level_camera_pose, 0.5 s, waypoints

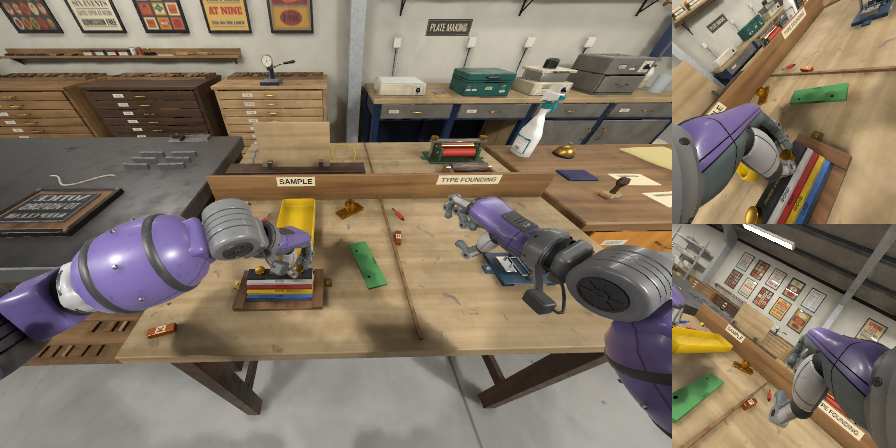R 230 309 327, -25 79 57, -32 -62 72, 28, tips 16 17 107, 16 76 108, 6 43 74, -10 40 66. L -85 418 315, -1 100 -1, -51 -1 -86, 15, tips 16 -31 124, 24 -61 125, 6 -61 125, -10 -41 58. Base. Head 0 42. Camera 1363, 0 67 74, 100 0 0
R557577332475579557468438572028t500500500i500500500m500500500r500500500 L479604329499600499449499414015t500500500i500500500m500500500r500500500 B500500500 E500500

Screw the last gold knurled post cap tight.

R558577332475579556468438572029r500500499 L479604329500600500402500483001t499486496i498507498m500506497r500499498
